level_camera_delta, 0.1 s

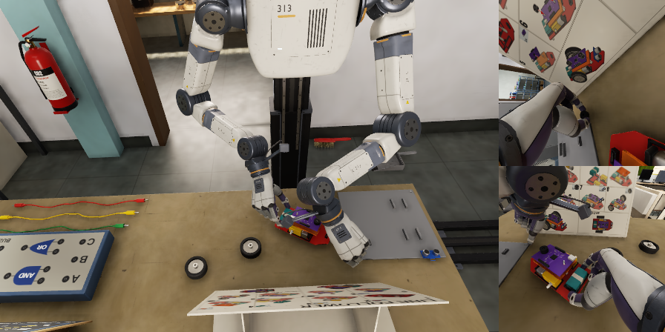R 54 747 551, 51 84 -17, -28 -2 -96, 34, tips 20 14 124, 17 82 125, 6 44 73, -10 40 65, -22 40 58. L 224 751 411, 43 89 15, -28 -2 96, 4, tips 15 -33 124, 16 -61 125, 6 -44 64, -10 -41 57, -22 -41 52. Base. Camera 771, -5 70 72, 100 7 0

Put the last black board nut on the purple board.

R499510502502500501498t495501500i499497500m500500499r500500500l500500500 L493470506499523505496t501489497i501510497m500499499r499500499l500500499 B500500500
